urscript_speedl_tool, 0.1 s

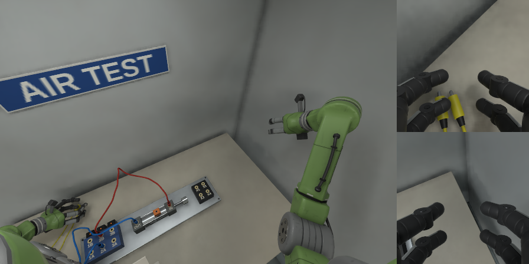R 310 478 469, -11 78 61, 99 5 11, 39, tips 18 -28 147, 18 27 146, -18 28 147, -18 -28 147. L -549 827 296, 33 65 68, 90 1 -44, 32, tips 18 24 146, 18 -24 147, -18 -21 146, -18 24 147. Base. Camera 865, 0 73 68, 100 0 0

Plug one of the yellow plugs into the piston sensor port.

speedl(in_tool([-0.001, 0.003, 0.001, 0.00, 0.00, 0.00]), a=5) # right
rq_move(175) # right
set_thumb([0.000, 0.000, 0.000]) # right
set_index([0.000, 0.000, 0.000]) # right
set_middle([0.000, 0.000, 0.000]) # right
set_ring([0.000, 0.000, 0.000]) # right
speedl(in_tool([-0.018, -0.038, -0.008, 0.00, 0.00, 0.00]), a=5) # left
rq_move(190) # left
set_thumb([0.000, 0.000, 0.000]) # left
set_index([0.000, 0.000, 0.000]) # left
set_middle([0.000, -0.009, 0.001]) # left
set_ring([0.000, 0.000, 0.000]) # left
set_base([0.000, 0.000, 0.00])
